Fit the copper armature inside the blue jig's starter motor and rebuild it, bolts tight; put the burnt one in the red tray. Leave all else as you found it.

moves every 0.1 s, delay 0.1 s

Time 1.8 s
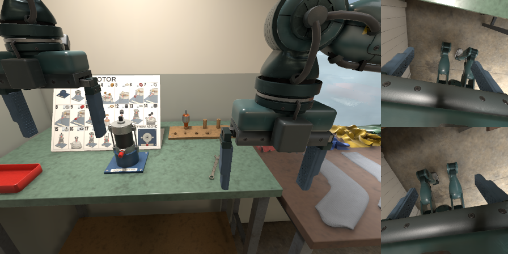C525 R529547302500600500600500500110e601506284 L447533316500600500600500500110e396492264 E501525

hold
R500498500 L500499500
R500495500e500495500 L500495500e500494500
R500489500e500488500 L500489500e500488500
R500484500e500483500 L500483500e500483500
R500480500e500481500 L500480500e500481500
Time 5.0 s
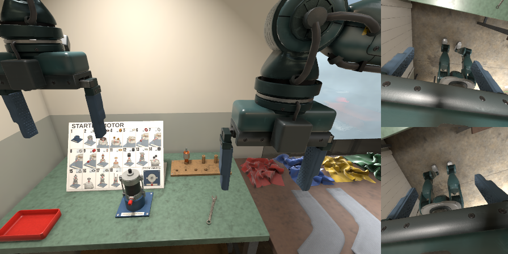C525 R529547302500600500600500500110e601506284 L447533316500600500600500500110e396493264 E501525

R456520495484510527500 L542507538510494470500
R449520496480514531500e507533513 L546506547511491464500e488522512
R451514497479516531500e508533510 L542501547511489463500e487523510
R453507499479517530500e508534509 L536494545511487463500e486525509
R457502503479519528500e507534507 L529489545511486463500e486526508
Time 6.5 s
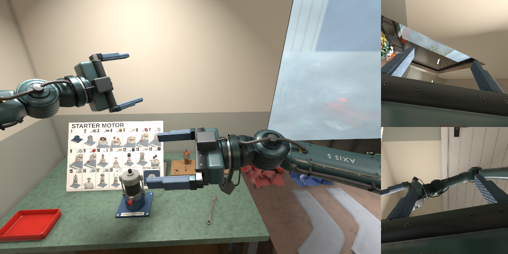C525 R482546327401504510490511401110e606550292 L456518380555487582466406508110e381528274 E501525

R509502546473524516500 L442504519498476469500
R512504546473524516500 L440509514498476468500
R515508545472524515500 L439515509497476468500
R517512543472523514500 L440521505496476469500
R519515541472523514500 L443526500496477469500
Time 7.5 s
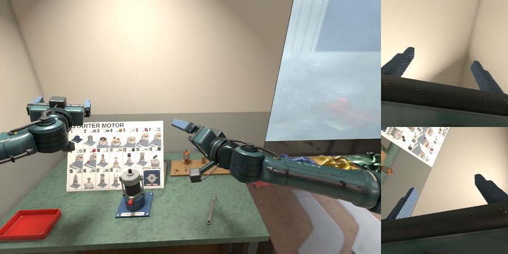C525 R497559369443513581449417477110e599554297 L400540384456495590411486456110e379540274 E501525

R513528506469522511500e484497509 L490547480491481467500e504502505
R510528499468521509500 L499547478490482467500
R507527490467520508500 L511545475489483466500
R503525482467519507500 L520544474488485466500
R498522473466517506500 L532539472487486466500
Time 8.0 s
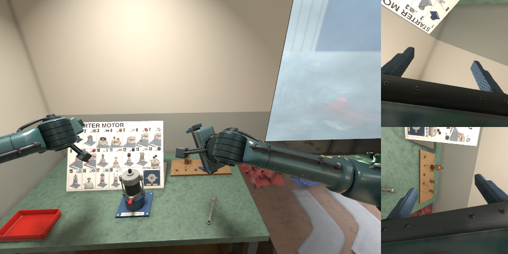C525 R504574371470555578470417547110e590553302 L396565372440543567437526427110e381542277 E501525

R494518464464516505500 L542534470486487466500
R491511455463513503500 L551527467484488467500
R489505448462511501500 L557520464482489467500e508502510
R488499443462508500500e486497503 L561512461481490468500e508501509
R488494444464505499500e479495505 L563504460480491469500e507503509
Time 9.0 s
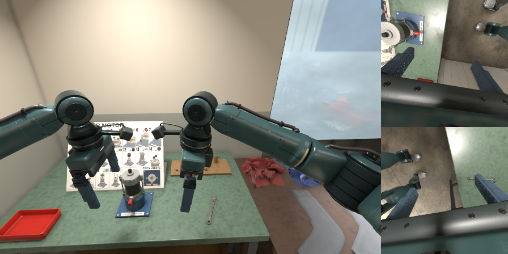C525 R497580334484599500499500600110e572550307 L448580336510599504500504400110e389547286 E501525

hold
hold
hold
B501500500
B507504502
B519512505
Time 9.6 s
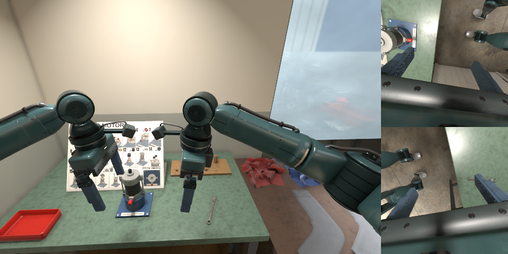C525 R497580334484599500499499600110e572550308 L451580334516599500501500400110e389548287 E501525

B531521507
B541527510
R498502502499500500500 B546530511
B547530511
B543528510
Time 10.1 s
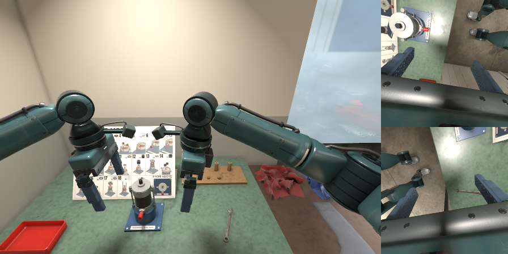C525 R497580334484599500499500600110e570550310 L451580334516599500501500400110e388548288 E501525

B536523509
B524515506
B511507503
hold
hold
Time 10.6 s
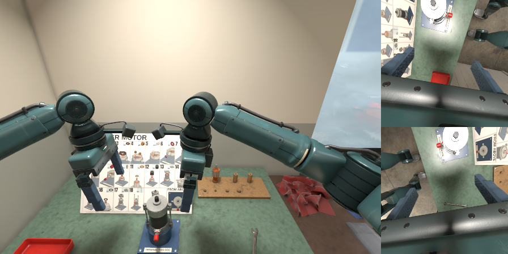C525 R497580334484599499499500600110e573550307 L451580334516599500501499400110e390548286 E501525

hold
R500500501
hold
hold
E500501
E504514
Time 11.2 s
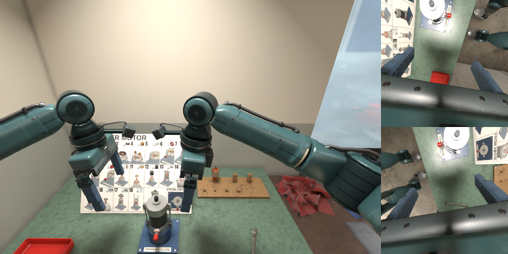C525 R497580334484599500499500600110e572550308 L451580334516599500501500400110e389548287 E501525

E510539
E517565
E520578
E518568
hold
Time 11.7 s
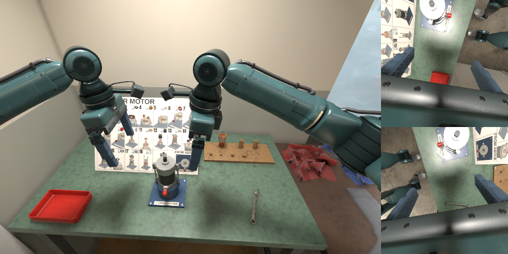C537 R504575336484599501505500600110e577545305 L458575339516599499495500400110e393543295 E504537

hold
hold
hold
hold
hold
hold
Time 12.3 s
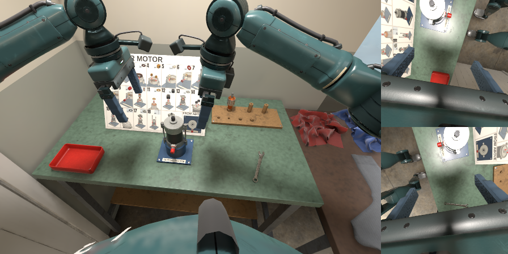C546 R508572338484599501509500600110e580542304 L462572342516599498491500400110e396540301 E506546

R496517515500511500460 L509516516500510500460
R491533528500520500460 L518532531500518500460
R488537528500518499460 L521539530500518500460
R488531518500511499460 L519535520500513500460
R487524508501506500460 L516528508501507500460
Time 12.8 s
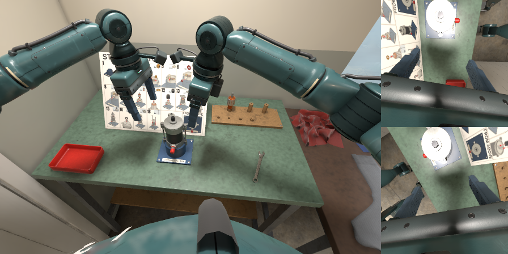C546 R504584347485599504531500595085e574546304 L469584352515599495470499405086e404544306 E506546

R488520504501503500460 L514522503501503500460
R491515502 L510516501500501500468
R495510501 L506510501
R497504501 L503505500
hold
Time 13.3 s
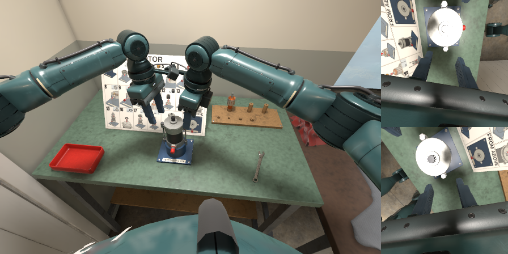C546 R499593349486599505535500594040e569550305 L474594354514599494465500406040e410549309 E506546

hold
hold
R497506501500509501475 L503506500500509500475
R495512501500516501500 L506513499500516500500
R496513501500512500500 L505514499500512500500
R498510501 L501510499
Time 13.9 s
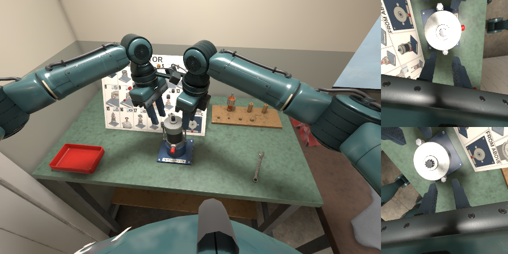C546 R498595350486599507546500589025e568552305 L476596354514599493454500411026e412550310 E506546

R500506500 L500507499
R500502500500500500485 L500503500500500500485
R500500500
hold
hold
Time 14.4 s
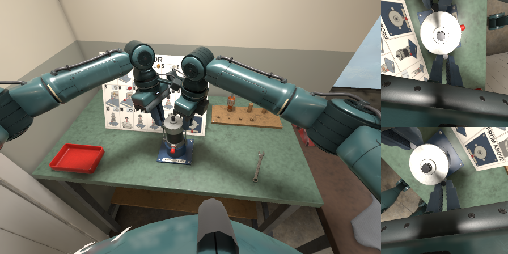C546 R498598350486599508549500587009e567553305 L476599354513599492451500413008e412552310 E506546

R500500500500496500500 L500500500500496500500
R500500501500476500500 L499500499500476500500e493499497
R500500502499455500500 L499500498500455500500
R500500503499446501500 L500500497500446500500
R500500503500448501500e489491503 L500500497500448500500
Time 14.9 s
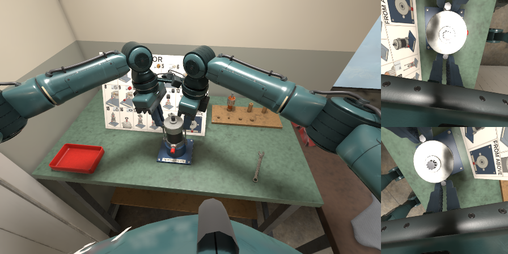C546 R498598351484599501507500600009e565552305 L476599353516599499493500400009e408552307 E506546

R499500502500467500500 L500500498500468500500
R500500500501491500510 L500500500500492500510
R500500499501517500506 L500500501500516500506
R500500498500535500500 L500500502500535500500
R501500497500543500500 L499499503499543500500
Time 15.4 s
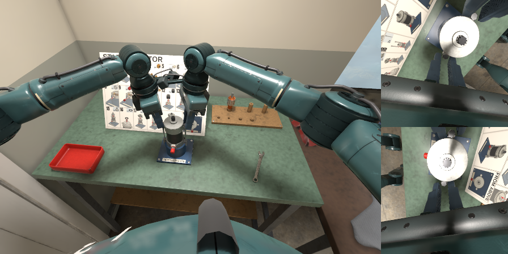C546 R498598351485599497479500598015e564550306 L476599353515599504521500402019e407553307 E506546

R502500497500544499500 L499499503499544500500e508492506
R500500497500544499500 L500500503500544500500
R499500498500538500494 L501500503500538500494
R500500500500505500500 L500501500500505500500
R502500502500469500495e500495501 L500500497501469500495
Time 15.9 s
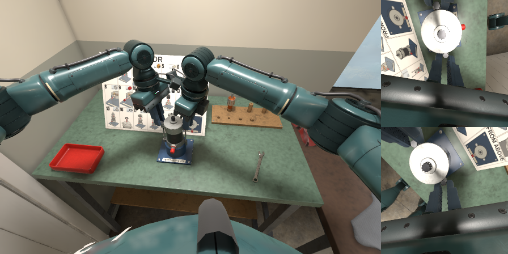C546 R498598350487599509554500584010e568553305 L476599354513599491445500416010e412550310 E506546

R502500504500452500495 L499500496501452500495
R501500504500449501500 L500500496500449500500
R500500504499449501500 L501500496500448500500
R500500504500456500510 L501500497500456500510
R500500501501491500500 L500501500500492499500
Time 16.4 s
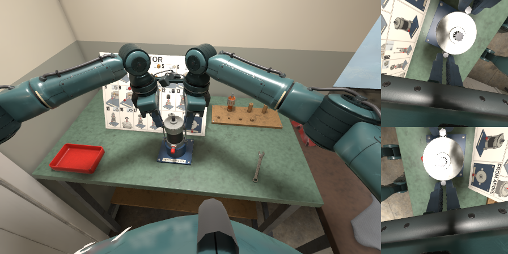C546 R498598351484599496478501598009e564551306 L475599352515599504522500402009e407552307 E506546

R501500498501529499500e511501499 L500500503500529499506e502496502
R501500497500548499500 L500500504499547500500
R499500496500551500500 L501500504500551500500
R499500496500552500500 L501500503500552500500
R498500497500545500490e504502499 L501499503500545500493
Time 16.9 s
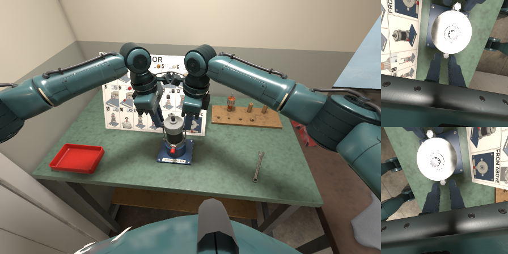C546 R498598350485599503521500598019e567552305 L476599353515599497479500402015e409552308 E506546

R500500500500509500500 L500500500500509500500
R501500502500470500482 L499500498500470500495e490500495
R501500503500452500500 L499500496500452500495
R501500504500449501500 L500500496500449500500
R500500504500449501500 L501500496500449500500
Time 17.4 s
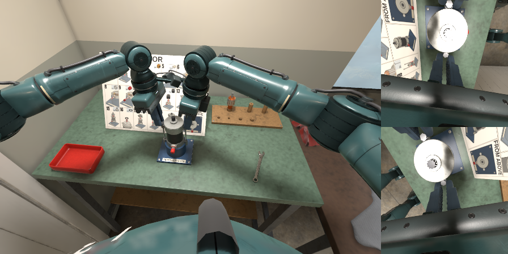C546 R498598350485599503517500599009e567551305 L475599353515599497483500401009e409551308 E506546

R499499503500456500500 L501500497500456500510
R500499501500491500510 L500500500500491500500
R500500498501529500506e511501499 L500500502500529500504e503495503
R501500497501548499500 L500500504500548500500
R500500496500551500500 L500500504500552500500
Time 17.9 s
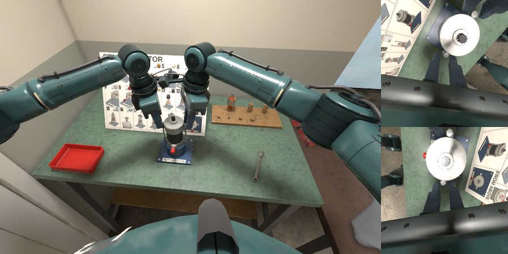C546 R498598351484599497482500598018e565550306 L475599352515599503518500402015e407552307 E506546

R499500496500551500500 L501500504499551500500
R499500497500545500494 L501500503500544500493
R500500500500509500500 L500500500500509500500
R501500502499471500495e499495501 L499500497500471500495e491500495
R501500504499452500495 L499500496500452500495
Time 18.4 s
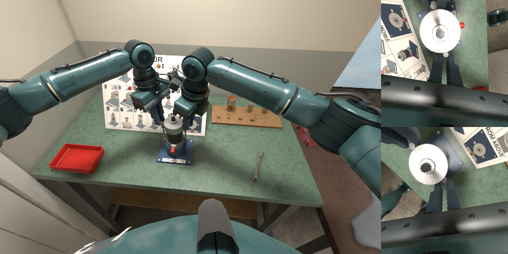C546 R498598350486599507543500590009e568552305 L475599354514599493457500410009e410551309 E506546

R500500504500449500495 L500500496500449500500
R500500504500449501500 L501500496500449500500
R499500503500456501510 L501500497500456500510
R500500501500492500500 L501500500500492499500
R501500498501529499505e511501499 L500501502500529499503e502496503
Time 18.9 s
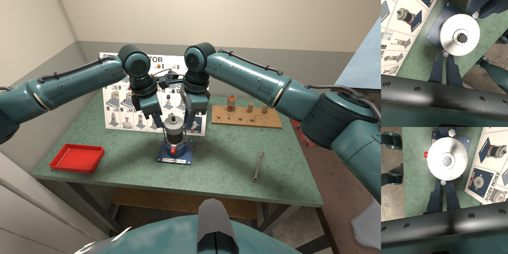C546 R498598352485599494464501593010e563550306 L475599352514599506536500407012e407553306 E506546

R501501497501547500500 L500500504500547500500
R500500496501551500500 L500499504500551500500
R499500496500552500500 L501500504499551500500
R498500497500545500493 L501500503500544500493
R499500500500509500500e500498500 L500500500500509500500
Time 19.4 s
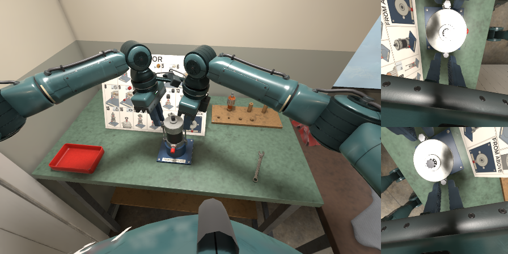C546 R498597350485599506539500592015e568552305 L475599354515599494462500408015e411551309 E506546

R501500502499470500495 L500500497500471500495
R501500503499452500495 L500500496501453500495
R500500504500449501495 L500500496500449500500e487501493
R500500504500449501500 L501500496500448500500
R499500503500456500510 L502500497500456500510
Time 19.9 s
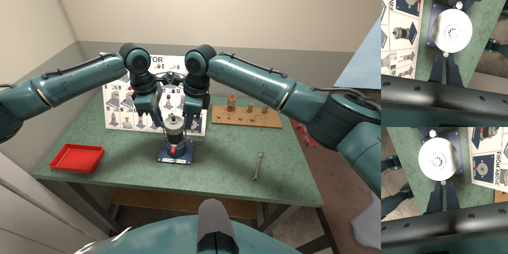C546 R498598351484599499497501600009e566551305 L475599353515599501502500400009e408551307 E506546

R500500501500491500500 L501500499500492499500
R501500498501529500503e512501499 L500500502500530499506
R501501497501548500500 L499500504499547500500
R500500497501551499500 L500500504499551500500
R499500496500552499500 L501500504500552500500
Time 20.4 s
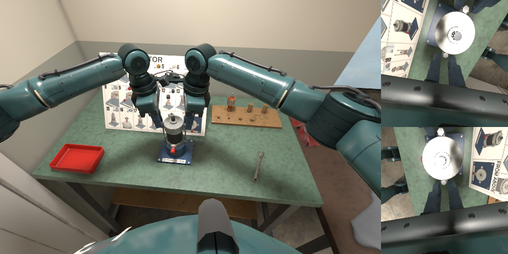C546 R498598351484599500501500600015e566551305 L475599353516599500499500400015e408551307 E506546

R499500497500545500493 L501500503500545500493
R500500499500511501500 L501500500500510500500e502496502
R501500502500474500495e500495501 L500500498501474500495
R501500503499456500495 L500500496501457500495
R500500504499453500500 L500500496500453500500
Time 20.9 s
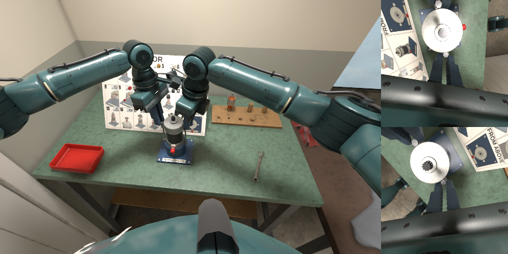C546 R498598350485599505530500595009e568551305 L475599354515599496470500405008e409550308 E506546

R500500503500453501500 L501500497500453500500
R499500503500457501500 L501500497500456500500
R499500502500473500500 L501500498500473499500
L501500499500490499500
hold
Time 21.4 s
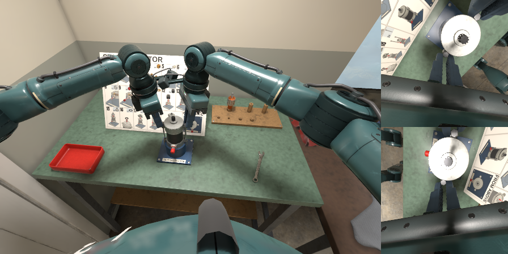C546 R498598352485599494464500593009e563550306 L475599352514599506536500407009e406552306 E506546

hold
R500500499500519500510 L501500502500520500510
R501500497500539500506e515503498 L500500503500539500506
R501500496501547500500 L500501504500547500500
R501500497501547500500 L501500504500547500500
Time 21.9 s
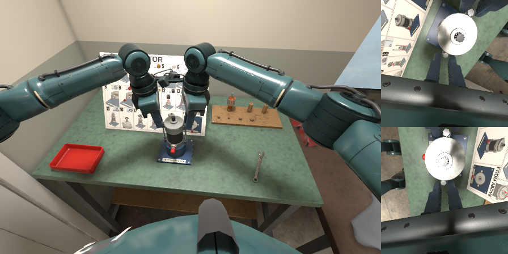C546 R498598351484599498490500600015e565550306 L475599353515599502510500401016e407551307 E506546

R499500497500546500500 L501500503500547500500e511493507
R499501497500540500494 L501500503500540500494
R499501499500506500500 L500500501500506500500
R500501502499469500495 L500500498500469500495
R500501504499452500495e494493502 L499500496500452500495
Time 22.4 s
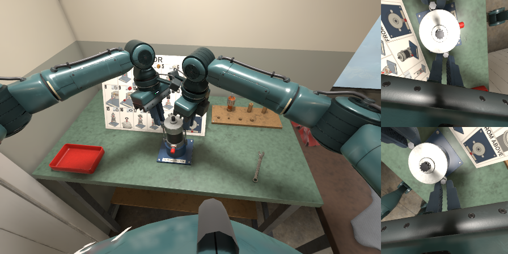C546 R498598350486599508550500587010e569552305 L475599354513599492450500414010e412550310 E506546

R500501504500448501495 L500500496500448499500
R499501504500448501500 L501500496500448499500
R498501503500455500510 L502500497500456500510
R499501500500490500500 L501500499500491500500
R499501498500528500506 L500500502500530500506
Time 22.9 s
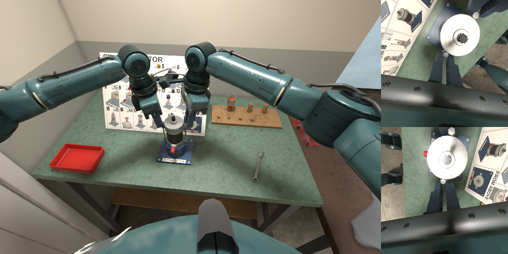C546 R499598352486599494465500594009e563549306 L475599352514599506536500407009e407552307 E506546

R501500497501547500500e515503498 L499500504499548500500e506495505
R500499496501551500500 L501500504499551500500e510493507
R499499497500552500500 L501500504500551500500
R499500497500545500493 L501500503500544500493
R500500499500509500500 L500499501500509499500
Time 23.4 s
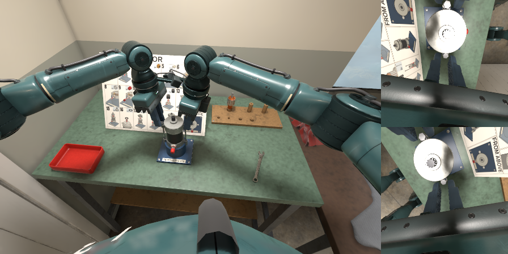C546 R498597350486599508547500588011e569551305 L476599354514599493454500411011e412550310 E506546

R501501502499470500495 L500500497500471500495
R501501504499452500495 L500500496501452500495
R500501504500449501500 L500500496501449500500
R499501504500448501500e487492503 L501500496500448500500e491500495
R498501503500455500510 L501500497500455499510
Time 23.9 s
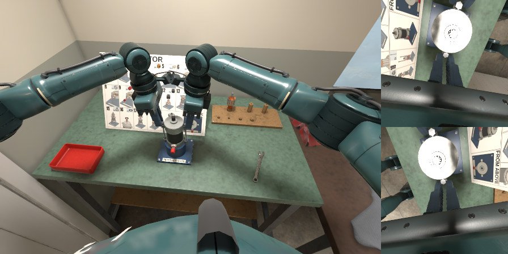C546 R499597351484599500498500600009e567551305 L475599353515599501502501400008e408551307 E506546

R499501500500491500500 L501500500500491499500
R500500498500530500503 L499500502499530500500
R501500497501548499500 L500499504499548500500
R500500496500551499500 L501500504500551500500
R499500497500551500500e508501499 L501500503500551500500
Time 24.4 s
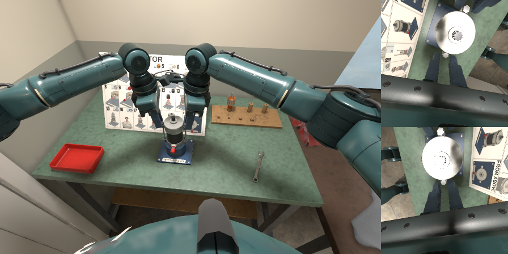C546 R498598351484599500502500600015e566550305 L475599353516599500498500400018e408551308 E506546

R499500498500545500493 L501500503500545500490
R500499500500509500500 L500500501500509500500e501496501
R501499502500470500495 L499500498500470500487
R501499503500452501495 L499500496501452500500
R500499504500449501500 L500500496501449500500
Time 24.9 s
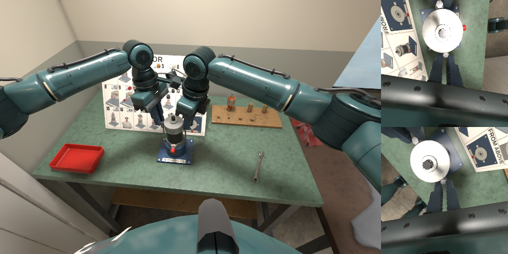C546 R498598350486599505535500594009e568551305 L475599354514599494465500406009e410550309 E506546

R499499504500449500500 L501500496500449500500
R498499503500456500510 L501500496500456500500
R499499500500491500500 L501500499500491499510e499498500
R500500497500530500505e511501499 L500500502499530499506
R502501497500548500500 L499500504499548500500
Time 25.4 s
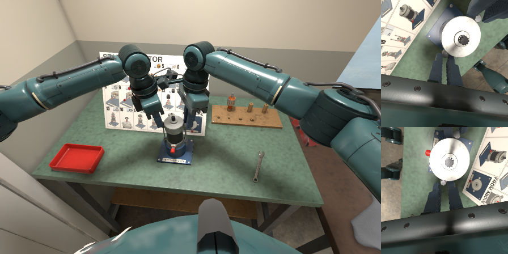C546 R498597351485599496474500596019e565549306 L476599352515599505526500404018e407551307 E506546

R501500497500551500500 L500500504500551500500
R499500496500551500500 L501500504500551500500
R498500497500545500493 L501500503500545500494
R500500499500509500500e501499500 L501500500500509500500
R500501502500470500495 L500500498501470500495
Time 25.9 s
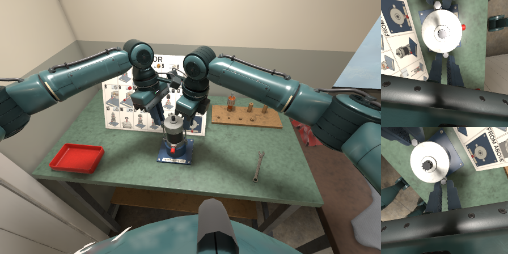C546 R498597350486599508553500585010e569551305 L476599354513599492447500415010e412550310 E506546

R501501503500452500495 L499500496501452500495e486500493
R500501504500449500500 L500501496500448500500e487500493
R499501504499448500500 L501501496500448500500
R498501503500455501510 L501501497500456500510
R499501500500491501500 L501501499500492499500
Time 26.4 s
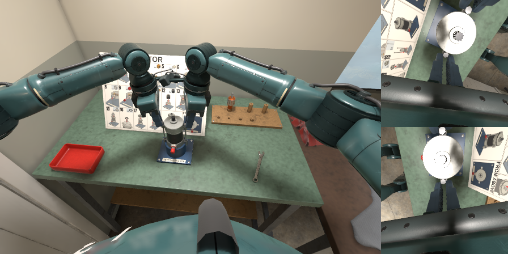C546 R499597351485599496479501598009e565549306 L475599353515599504522500402009e407550307 E506546

R500501497501530500506e511500500 L500500502500530499503
R501500497501548499500 L499499504500548500500
R500499497500551500500 L500500504500551500500
R499500497500551500500 L501500504500551500500
R499500497500545500493 L501500503500544500493
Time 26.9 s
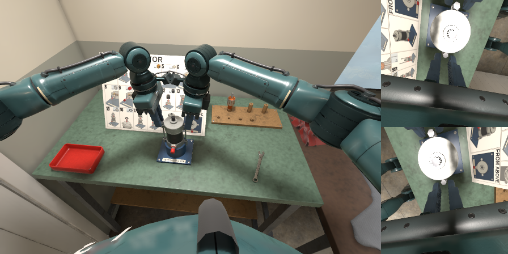C546 R498597350484599503521500598015e568550305 L475599353516599497479500402015e409551308 E506546

R500500499500509500500 L501500500500509500500e502495502
R501500502500470500495 L500500497500470500495
R500500503500452500495 L500500496500452500495
R500500504499449500500 L500500496500449500500
R499500504499448501500 L501501496500449500500
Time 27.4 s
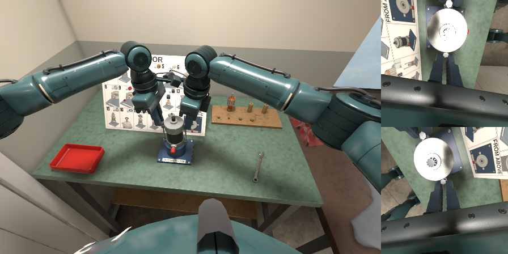C546 R499598350485599503517500599009e568550305 L475599353515599498483500401008e409550308 E506546

R498500503500456501510 L502501497500456500510
R499500500500492500500e499496500 L501501499500491500500
R500500498501530500504 L500500502500529500503
R501500497501548500500 L499499504499548500500
R500500496500551500500 L500499504499552499500e510494507
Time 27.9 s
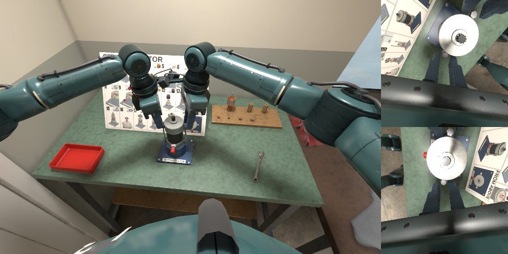C546 R498597351485599497483500599015e565549306 L476599352515599503518501402017e407551307 E506546

R499500496500551500500 L501500504500551499500
R499500497500544500493 L501500503500544500493
R500500500500511500500e501498500 L501500501500511500500
R501500502499474500495 L500500498500475500495
R501500503499457500495 L500500497501457500495
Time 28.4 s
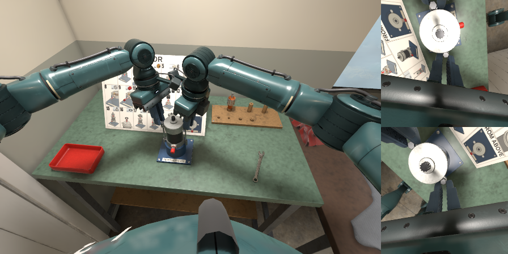C546 R498597350486599507545500589009e569550305 L475599354514599493455500411009e410550309 E506546

R500500504500454501500 L500500496501453500500
R499500504500453501500 L501500496500453500500e491501495
R499500503500456500500 L501500497500457499500e493500496
R499500502500473500500 L501500498500473499500
R499500500
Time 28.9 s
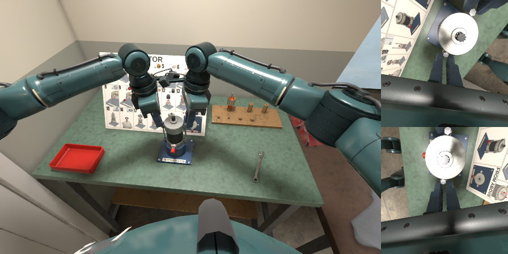C546 R499597351485599495471500596009e564549306 L475599352515599505528500404009e406550307 E506546

L501500500500498500500
hold
hold
R499500498500519500510 L501500502500520500510
R500500497500538500506 L501500503500540500506
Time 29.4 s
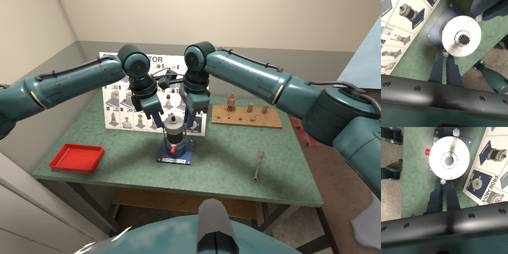C546 R498597352486599494463500593009e563549306 L475599352514599506538500407009e406551307 E506546

R501500497500546500500e514502498 L500500504500547500500
R500500497500547500500 L500500504500547500500
R499500497500547500500 L501500503500546500500
R499501497500540500494 L501500502500539500494
R500500500500506500500 L500500500500506500500
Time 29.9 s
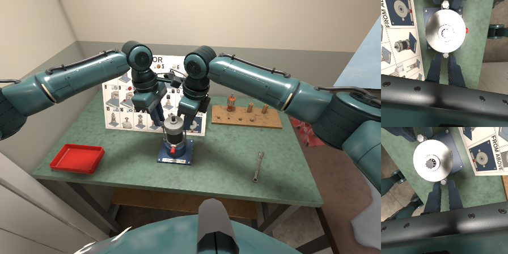C546 R498598350485599506541500591015e569551305 L476599354514599494459500409015e411550309 E506546

R501500502500469500495 L499500498500470500495e491499496
R501500503500452500495 L499500497500452500495
R500500504500449500500 L500500496500449500500
R499500504499449500500e485491503 L501500496500449500500
R498500503499455501510 L501500497500455500510
